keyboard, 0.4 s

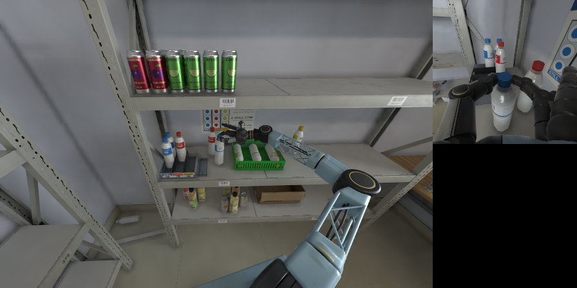R 28 500 825, -97 17 17, 17 0 98, 22, tips 0 -25 175, 30 117 163, 0 21 178, -30 113 167. Base. Head -15 34. Camera 1650, 0 56 83, 100 0 0

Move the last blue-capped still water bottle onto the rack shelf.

> f2 w2 q12 x15 index 0 -9 6 ring 0 -3 1
